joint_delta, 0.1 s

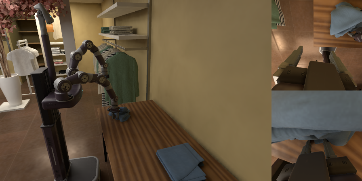R joints -33 79 15 61 -1 25 -21, 444 64 15, 0 0 -100, 82 -57 1, 43. L joints 28 20 20 112 0 28 -28, 361 350 289, 0 0 -100, 0 -100 0, 94. Torso joints 864. Base. Camera 414 -1397 877, 15 92 -36, 99 -17 -1

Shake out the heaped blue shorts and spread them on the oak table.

R501506498495508503492500 L500500500499500501500500
